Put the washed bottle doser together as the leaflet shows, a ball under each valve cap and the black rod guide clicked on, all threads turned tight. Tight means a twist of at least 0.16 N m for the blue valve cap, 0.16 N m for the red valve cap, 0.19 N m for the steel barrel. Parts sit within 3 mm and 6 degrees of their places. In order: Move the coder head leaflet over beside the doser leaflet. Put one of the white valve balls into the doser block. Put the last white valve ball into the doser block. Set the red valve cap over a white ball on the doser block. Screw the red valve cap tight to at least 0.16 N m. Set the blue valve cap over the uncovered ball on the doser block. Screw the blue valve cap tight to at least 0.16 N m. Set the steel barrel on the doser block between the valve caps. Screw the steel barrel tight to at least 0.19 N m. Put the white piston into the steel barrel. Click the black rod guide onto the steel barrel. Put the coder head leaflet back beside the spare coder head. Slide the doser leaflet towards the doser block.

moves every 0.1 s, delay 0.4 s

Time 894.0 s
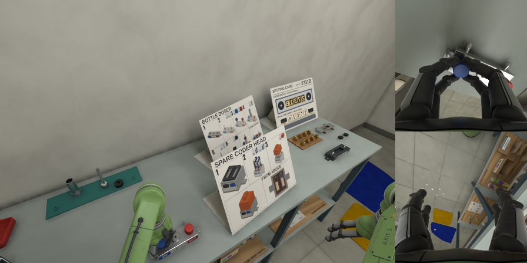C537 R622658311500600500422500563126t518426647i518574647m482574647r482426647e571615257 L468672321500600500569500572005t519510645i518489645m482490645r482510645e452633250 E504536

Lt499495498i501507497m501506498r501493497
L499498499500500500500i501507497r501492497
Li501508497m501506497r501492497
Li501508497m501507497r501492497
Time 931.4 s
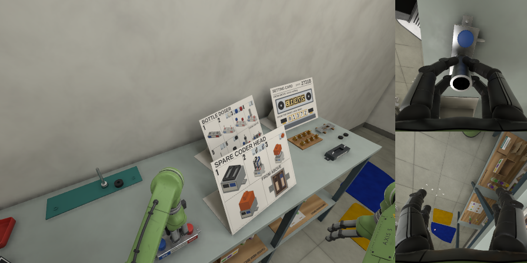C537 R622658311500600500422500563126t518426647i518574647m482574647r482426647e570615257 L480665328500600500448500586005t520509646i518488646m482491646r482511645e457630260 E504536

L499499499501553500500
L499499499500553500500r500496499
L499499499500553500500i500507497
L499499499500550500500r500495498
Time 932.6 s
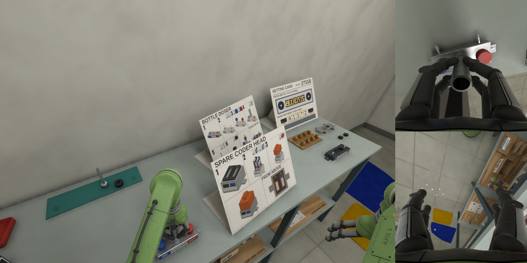C537 R622658311500600500422500563126t518426647i518574647m482574647r482426647e570615257 L480665328500600500597500522005t520509646i518488646m482490646r482511645e457630260 E504536

L500499500500495500500t499509501i500494501m500491501r500508502
L499499499500478500500i500495500m500493500r500506501
L499500498500459500500i500498500m500497500r500502500
L499499499500450500500
L499499499500448500500t500499500m500501500
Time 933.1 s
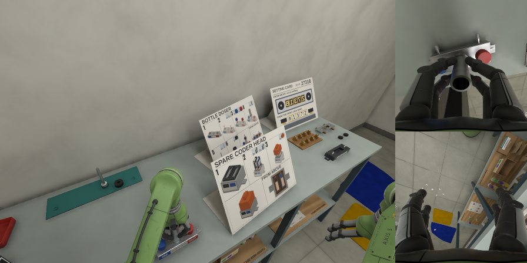C537 R622658311500600500422500563126t518426647i518574647m482574647r482426647e571615257 L480665328500600500597500524016t519516647i518484647m482485646r482516646e457630260 E504536

L499499499500448500500
L499500499500448500500
L499500499500449501500
L499500499500449500500e500498500
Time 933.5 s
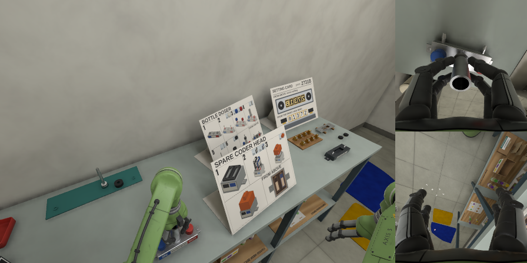C537 R622658311500600500422500563126t518426647i518574647m482574647r482426647e570615257 L480664328500600500566500575023t519520647i518481647m482480646r482519647e456627259 E504536

L500499499500448500500e500503501
L499499499500448500500
L499499499500448500500e500497500
L499500499500449500500e500502501
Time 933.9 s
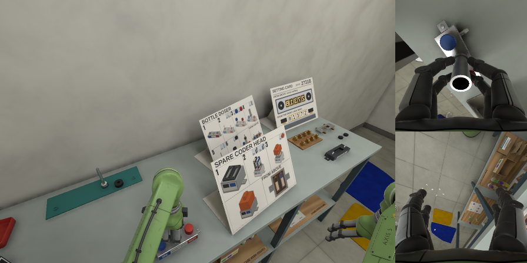C537 R622657311500600500422500563126t518426647i518574647m482574647r482426647e571614257 L480664328500600500484500599022t519518647i518481647m482481646r482519647e456622258 E504536

L499500499500448500500e501502502
L500499499500448500500e500499501
L499500499500448500500e500499501
L499500499500448500500e500500501
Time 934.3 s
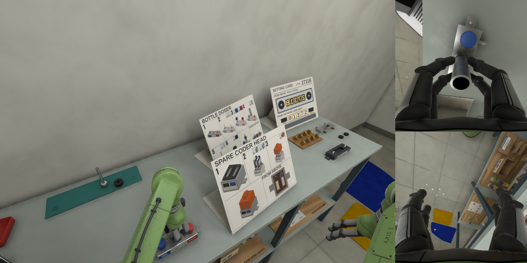C537 R622656311500600500422500563126t518426647i518574647m482574647r482426647e571614257 L480663328500600500419500559022t519518647i518481647m482481646r482519647e456621258 E504536

L499500499500448500500e500501501
L499499499500449500500e500500501
L499499499500449499500e500499500
L499499499500448499500e500500500
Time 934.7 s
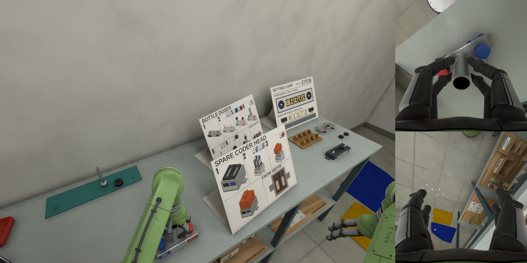C537 R622656311500600500422500563126t518426647i518574647m482574647r482426647e571614257 L480663328500600500400500494022t519518647i518481647m482481646r482519647e456621258 E504536

L499500499500448500500e500501501
L499500499500448500500e500500501
L500499499500448500500e500499500
L499499499500448500500e500500501
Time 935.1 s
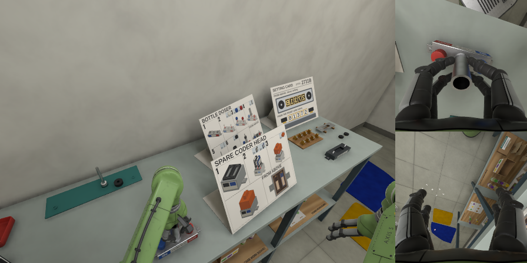C537 R622656311500600500422500563126t518426647i518574647m482574647r482426647e571614257 L480663328500600500441500419022t519518647i518481647m482481646r482519647e456621258 E504536

L499500499500449500500e500501501
L499500499500452500500e500499500
L499499499500470500500
hold
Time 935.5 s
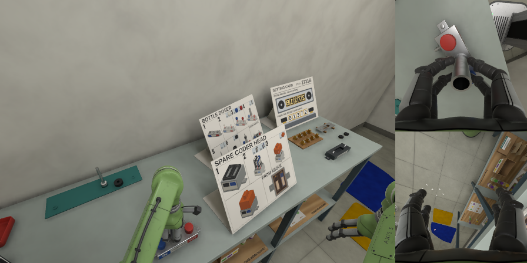C537 R622656311500600500422500563126t518426647i518574647m482574647r482426647e571614257 L480663328500600500506500400022t519518647i518481647m482481646r482519647e456621258 E504536

L499500499
L500500499501500500500
hold
L499499499500500500500
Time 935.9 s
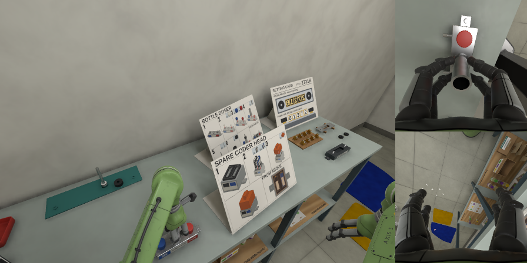C537 R622657311500600500422500563126t518426647i518574647m482574647r482426647e571614257 L480663328500600499558499419022t519518647i518481647m482481646r482519647e456620258 E504536

hold
hold
Lt500496500i500503500m500502500r500497500
Lt500494500i500505500m500504500r500495500
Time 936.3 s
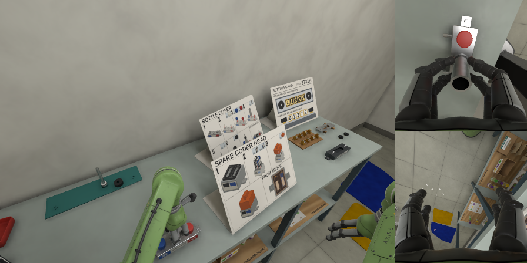C537 R622657311500600500422500563126t518426647i518574647m482574647r482426647e571614257 L480664328500600500558500419022t519518647i518481647m482481646r482519647e456621257 E504536

L499500499500501500500t500494500i500506500m500504500r500495500
L499500499500505500500t500496500i500506500m500504500r500495500
L499500499500522500500t500499500m500505500r500496500
L499500499500541500500t500497498i500504498m500503499r500497498
L499499499500550500500t500493497i500508496m500507497r500492496
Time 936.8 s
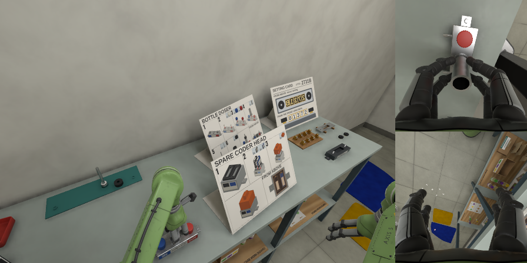C537 R622657311500600500422500563126t518426647i518574647m482574647r482426647e571614257 L480663328500600500558500418014t519514647i518484647m482484646r482516647e456621257 E504536

L499499499500551500500t499490496i500514494m500511495r500487494
L500499499500551500500i500515493m500512494r500486494
L500499499500551499500t499491495i500515493m500512494e500501502
L499499500500552499500t499491496e500498501
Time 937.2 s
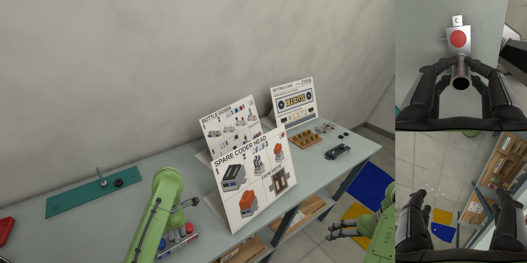C537 R622657311500600500422500563126t518426647i518574647m482574647r482426647e571614257 L480664328500600500519500402008t519511646i518487647m482488646r482513646e456623258 E504536

L499498499500552500500m500511495
L500498499501551500500e501500501
L500498500500551500500e500497500
L499498499500551500500
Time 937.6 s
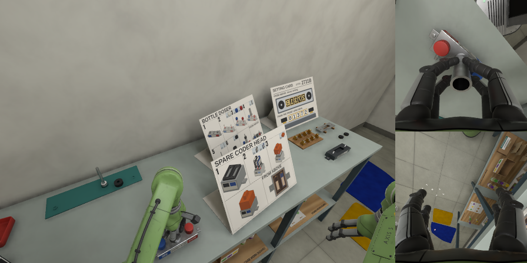C537 R622657311500600500422500563126t518426647i518574647m482574647r482426647e571614257 L480664328500600500445500416004t519509646i518489646m482490645r482511645e456625258 E504536

L500498499500552500500
L500498499500552500500
L500498499500551499500
L499498499500551499500
